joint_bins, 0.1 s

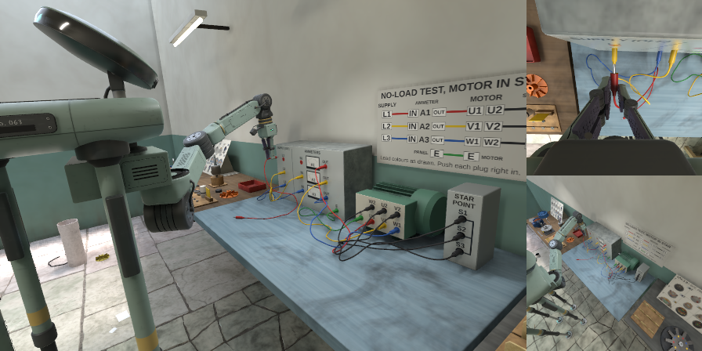R joints -61 111 75 54 -99 -108 1, 767 325 234, 10 0 -99, 3 -100 0, 11. Torso joints 594. Base. Camera 97 -759 437, 48 85 -23, 86 -51 -8

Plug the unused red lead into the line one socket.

129 126 128 127 129 130 129 0 128 128 128 128
